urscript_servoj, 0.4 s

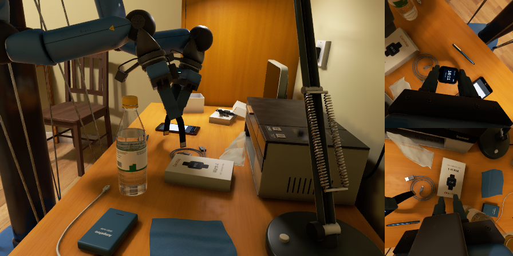R joints -27 1 104 -15 -84 -3, 497 -69 151, 44 -7 -90, 43 -86 27, 22. L joints -9 9 89 22 -108 64, 438 75 120, -23 -33 -92, -77 64 -4, 45. Torso joints 753. Base. Camera 745 -676 351, -29 90 -34, 95 32 4
servoj([-0.4703, 0.0131, 1.8204, -0.2646, -1.4584, -0.0608]) # right
rq_move(195) # right
servoj([-0.1617, 0.1613, 1.5546, 0.3919, -1.8790, 1.1183]) # left
rq_move(133) # left
set_torso([0.753])
set_base([0.000, 0.000, 0.0000])

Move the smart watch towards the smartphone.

servoj([-0.6306, 0.0241, 1.6264, -0.3892, -1.2748, 0.5294]) # right
servoj([-0.0130, 0.1042, 1.6021, 0.4376, -1.7778, 1.4378]) # left
rq_move(159) # left
set_base([0.000, 0.000, 0.0002])
